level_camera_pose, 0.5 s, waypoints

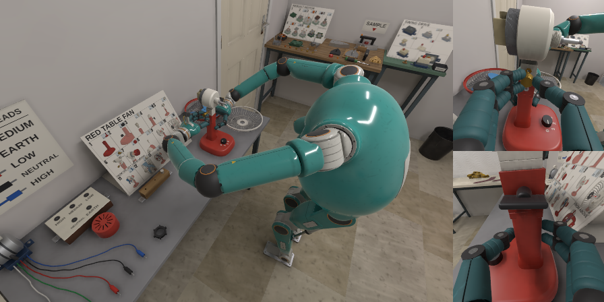R -58 685 855, -49 26 -83, -86 1 51, 36, tips 0 -27 146, 12 26 147, -12 26 147. L -91 583 793, 46 6 89, 89 -6 -45, 9, tips 0 14 146, 12 -12 146, -12 -13 148. Base. Camera 796, 2 71 70, 100 -2 0
R485671464451526417414501551036t500500500i500500500m500500500 L477646448546506589589494455009t500500500i500500500m500500500 B500500500

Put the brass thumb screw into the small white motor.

R485671464451526417414501551018t500523491i500483494m500482494 L478646449547505588588494453000t500484493i500511496m500515495
